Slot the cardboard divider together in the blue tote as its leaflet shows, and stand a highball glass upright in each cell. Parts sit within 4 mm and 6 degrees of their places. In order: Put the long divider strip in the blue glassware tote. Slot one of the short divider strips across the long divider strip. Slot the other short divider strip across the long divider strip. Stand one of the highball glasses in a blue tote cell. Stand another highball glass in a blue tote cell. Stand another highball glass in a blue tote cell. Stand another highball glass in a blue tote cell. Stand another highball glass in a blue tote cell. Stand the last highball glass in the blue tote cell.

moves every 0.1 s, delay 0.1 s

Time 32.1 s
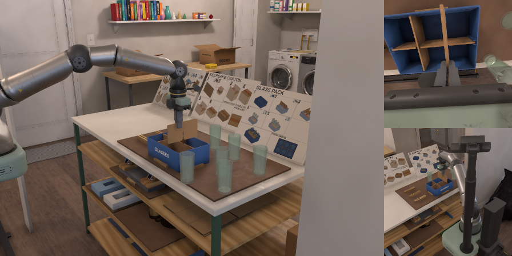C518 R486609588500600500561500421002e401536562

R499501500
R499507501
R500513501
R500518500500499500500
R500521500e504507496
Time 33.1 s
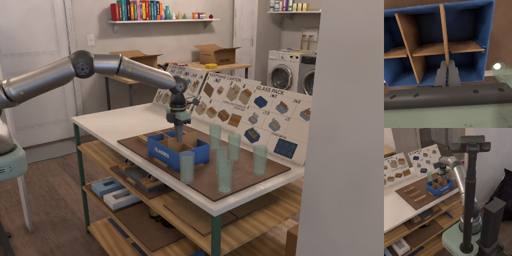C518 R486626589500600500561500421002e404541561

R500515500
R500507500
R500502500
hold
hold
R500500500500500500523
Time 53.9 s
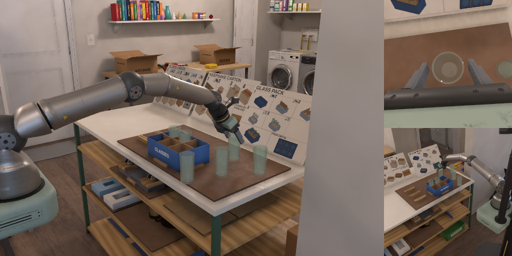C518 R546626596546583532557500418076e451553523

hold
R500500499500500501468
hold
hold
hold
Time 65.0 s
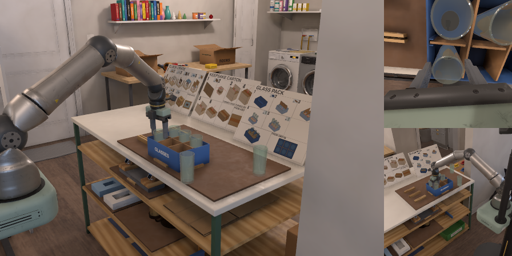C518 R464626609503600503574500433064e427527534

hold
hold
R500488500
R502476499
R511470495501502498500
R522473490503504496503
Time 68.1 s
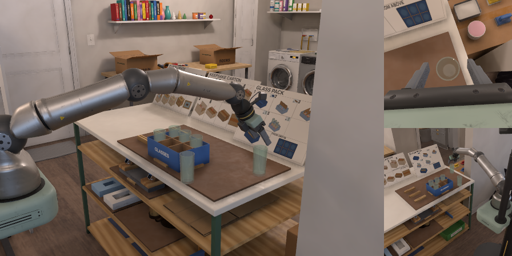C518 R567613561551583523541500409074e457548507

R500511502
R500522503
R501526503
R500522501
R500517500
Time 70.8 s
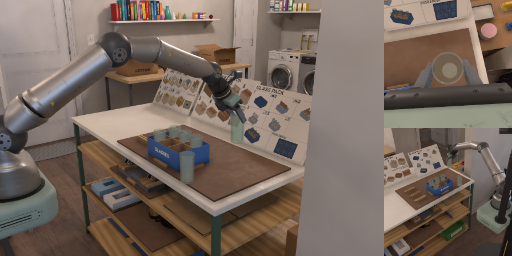C518 R543595571548582531554500416054e444520503

R452496519500495500500
R452496518500494500500
R451495518500494501500
R451495519500495501500
R451495519499495500500
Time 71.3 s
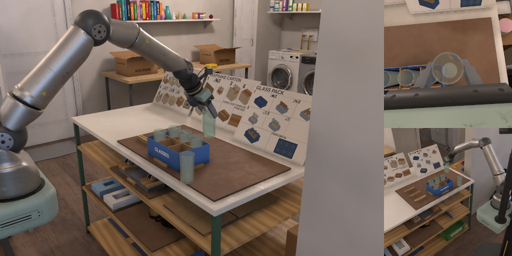C518 R515593581544582536563500422053e430506504

R451496519500495500500
R451496518500495500500
R453497517500494500500
R456507516500494500500
R462518514500494500500
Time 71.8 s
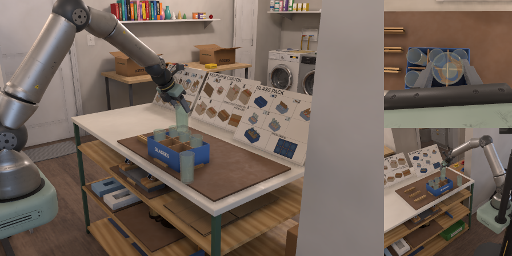C518 R491591590541582539569500428054e415498507

R477523509500495501500
R491522504500496501500
R498514500
R499504500
hold
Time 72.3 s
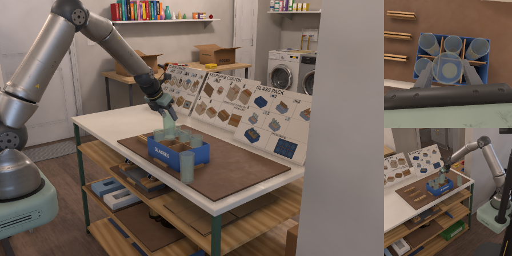C518 R477601595537583543576500435053e414499511

hold
R501512500
R502525499
R502535500
R500538499
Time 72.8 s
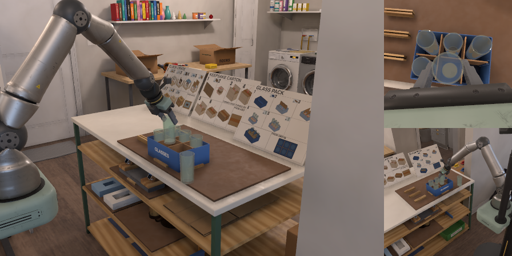C518 R478607595537583543576500435053e415501513

R499535500
R500528500
R500518499
R500511499
R500505500
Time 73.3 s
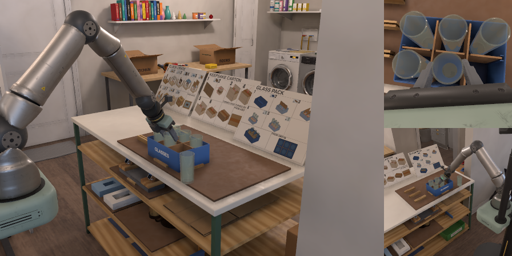C518 R478624595537582543576500435053e417508523

R500503501500500500510
hold
hold
hold
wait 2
R500488499
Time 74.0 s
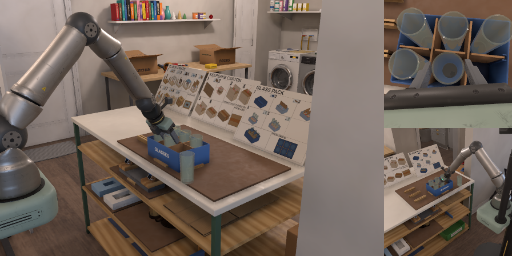C518 R478625595537582543576500435063e418509524

R500475498499501500500
R501467493496503504500
R504467487493506508503
R510477471491507511500e514492468
R514490459491507512506
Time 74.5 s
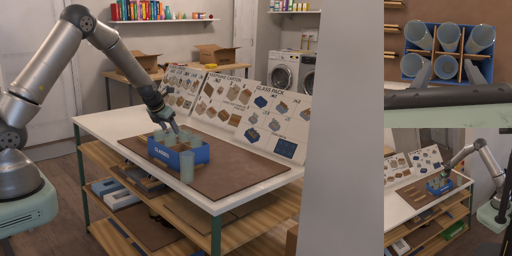C518 R478614593535585538573501432063e417503515

R519498452491508512500
R518501451491508511503
R518501450491507511500
R518501450491507511503
R519501451491508511500
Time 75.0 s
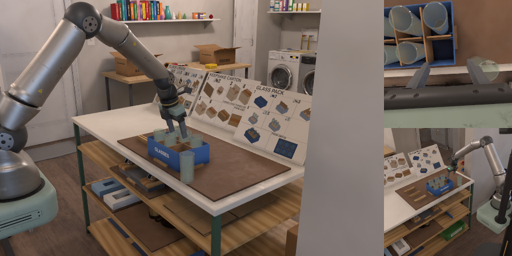C518 R488610566518597517561502421072e426503502

R517502454491507511500
R511508466492506509500
R506513481494505506500
R502510493496503504500
R501503498
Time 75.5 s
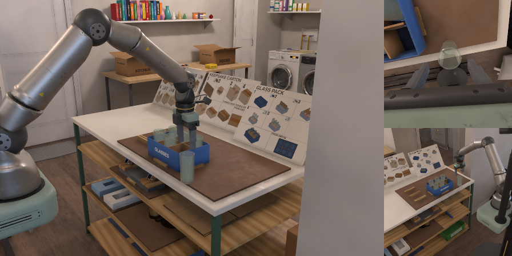C518 R495613546502600501551500414075e433507498

hold
hold
R500512500
R499523501501499500500
R499525501
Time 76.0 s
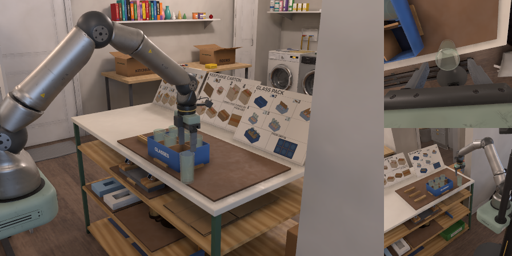C518 R495616545500600500550500413075e435509499

R500521500
R500516500
R500511500
hold
hold
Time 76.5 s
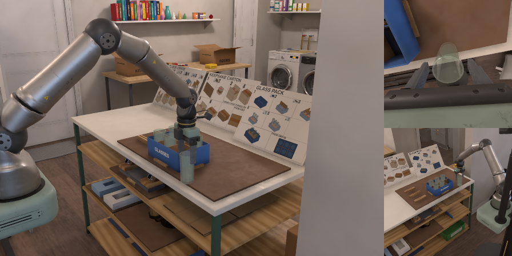C518 R495627546500600500551500414075e439513500

R500500500500500500468
R500500500
hold
hold
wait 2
R500487500
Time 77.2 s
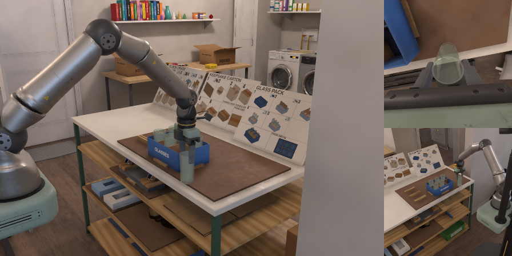C518 R495627545500600500551500414055e439513500

R500473501e492489492
R499460503500498499500
R499454507500496500500
R496455519500494500500
R494461529500494500500
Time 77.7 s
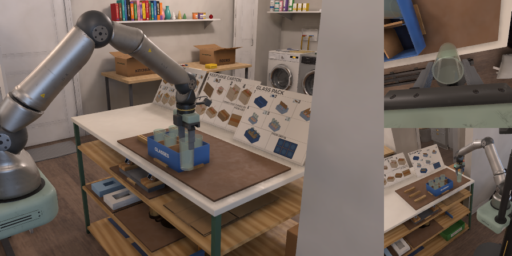C518 R495611547500600500553500415054e433507497

R491471540500494500500
R490481547500494500500
R490490550500494500500
R490497546500494500500
R493508530500495500500
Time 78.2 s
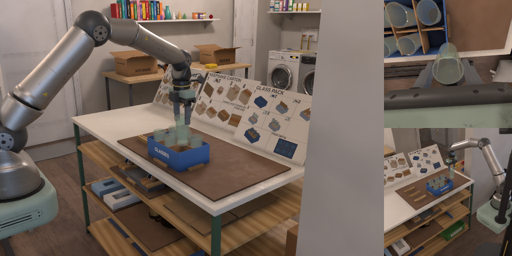C518 R490597569500600500563500422054e431509507

R497517514500497500500
R499513504
hold
R500499500
hold
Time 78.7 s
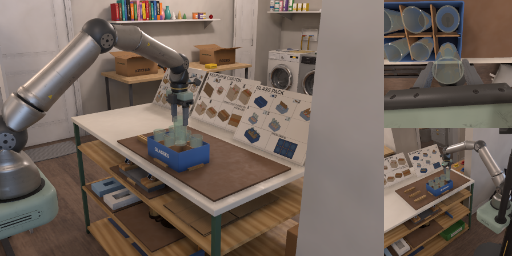C518 R488602578500600500567500426054e432513513

hold
hold
R500512500
R500526499
R500535499
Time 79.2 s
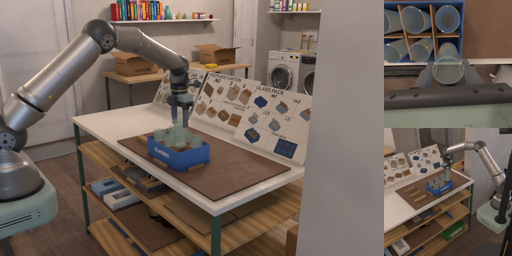C518 R488605578500600500567500426054e433514513

R500537500
R500535500
R500529500e509512502
R500519500
R500511500
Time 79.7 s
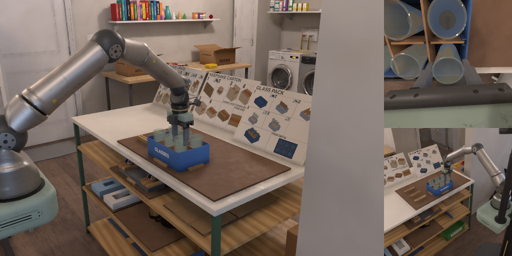C518 R488624578500600500567500426054e438521516

R500505500
R500502500500500500510
hold
hold
hold
R500488500
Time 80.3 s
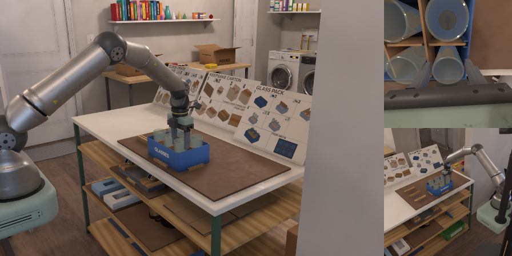C518 R488626578500600500567500426064e439523516

R499475499
R496463497
R492457493500500500505
R483459486
R474463480500500500505
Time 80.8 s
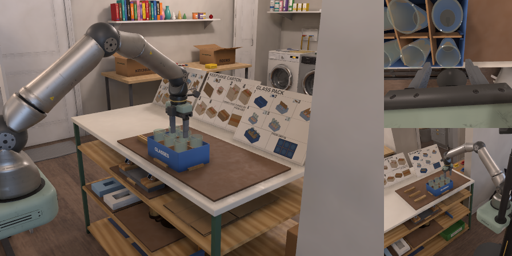C518 R486611576500600500567500426069e434515513

R470466478
R470471478
R477485482
R485499489
R494504495
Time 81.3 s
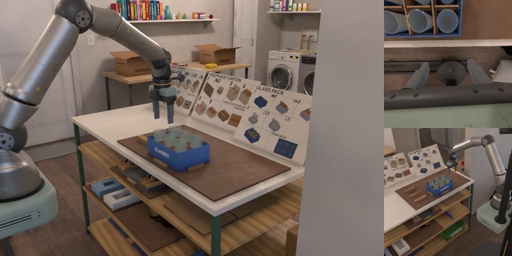C518 R472595565501600501567500426074e419498501

hold
hold
hold
hold
hold
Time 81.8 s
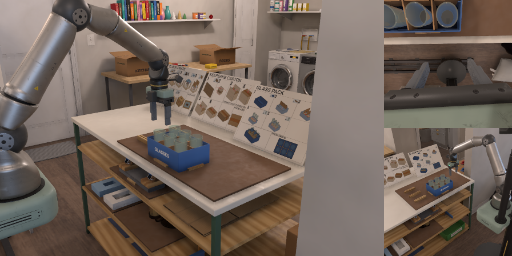C518 R471596564500600500567500426074e419498501

hold
hold
hold
hold
hold
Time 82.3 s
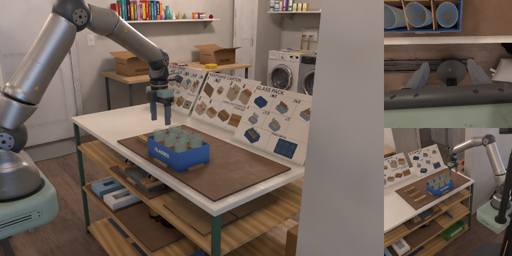C518 R471596564500600500567500426074e419498501

done
